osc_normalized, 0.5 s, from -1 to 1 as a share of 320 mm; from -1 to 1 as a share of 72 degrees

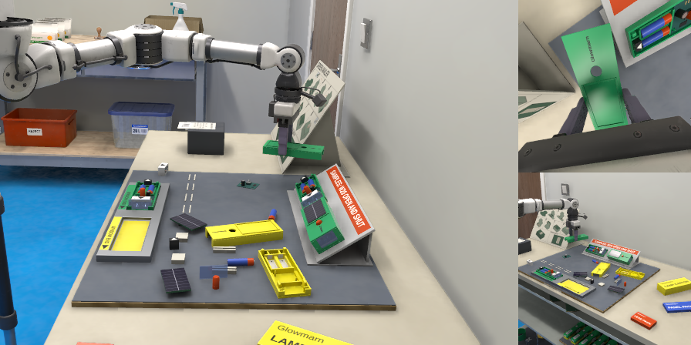R 853 195 933, 1 1 -100, -28 -96 -1, 57. Base. Camera 695 -1172 1346, 6 94 -33, 100 -5 5

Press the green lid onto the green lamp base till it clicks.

[-0.393, -0.158, 0.046, 0.002, 0.000, -0.382, 0.15, 0.000, 0.000, 0.000]
